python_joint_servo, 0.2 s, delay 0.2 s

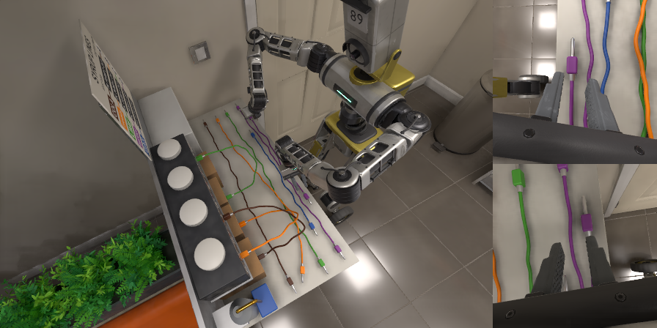R joints 99 63 -122 126 -116 95 -26, 340 -353 923, 3 -51 -86, -100 -4 -1, 27. L joints 91 13 -112 103 90 -101 165, 348 114 916, -7 52 -85, 96 -20 -20, 27. Torso joints 446. Base. Camera 660 432 1821, -16 -50 -85, -88 47 -12
right.servo_j([1.734, 1.095, -2.137, 2.203, -2.018, 1.659, -0.448])
right.gripper.move(0.027)
left.servo_j([1.588, 0.232, -1.950, 1.797, 1.575, -1.755, 2.875])
left.gripper.move(0.027)
torso.move(0.446)
base.move(0.000, 0.000, 0.000)

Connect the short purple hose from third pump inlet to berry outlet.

right.servo_j([1.709, 1.132, -2.149, 2.202, -2.023, 1.654, -0.406])
left.servo_j([1.585, 0.230, -1.951, 1.788, 1.582, -1.759, 2.875])
